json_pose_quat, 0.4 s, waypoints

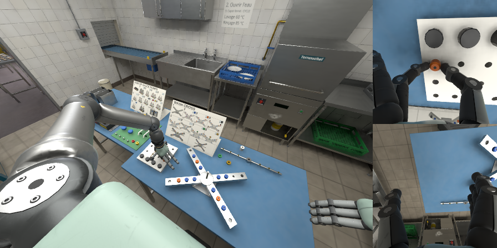R 396 -323 335, 0 0 -100, 0 100 0, 126, tips 0 -75 145, 23 74 147, 0 74 147, -23 74 147. L 434 397 39, 0 -7 -100, 7 99 -7, 19, tips 0 20 145, 23 -98 133, 0 -17 147, -23 -101 131. Base. Head 30 43. Camera 125 42 787, 63 37 -69, 50 -86 0
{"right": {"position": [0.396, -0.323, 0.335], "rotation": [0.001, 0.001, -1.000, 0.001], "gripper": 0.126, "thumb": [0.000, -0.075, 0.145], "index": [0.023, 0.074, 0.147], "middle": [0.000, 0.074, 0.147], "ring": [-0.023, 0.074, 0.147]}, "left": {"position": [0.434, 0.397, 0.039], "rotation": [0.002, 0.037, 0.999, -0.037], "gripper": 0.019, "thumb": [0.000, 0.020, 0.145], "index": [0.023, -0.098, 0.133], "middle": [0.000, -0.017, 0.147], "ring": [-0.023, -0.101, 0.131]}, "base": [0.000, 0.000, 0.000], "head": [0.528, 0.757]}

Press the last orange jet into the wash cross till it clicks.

{"right": {"position": [0.397, -0.323, 0.336], "rotation": [0.001, 0.001, -1.000, 0.000]}, "left": {"position": [0.434, 0.396, 0.037], "rotation": [0.001, 0.037, 0.998, -0.041], "gripper": 0.002, "thumb": [0.000, 0.011, 0.141], "index": [0.023, -0.094, 0.137], "middle": [0.000, -0.003, 0.141], "ring": [-0.023, -0.093, 0.138]}}
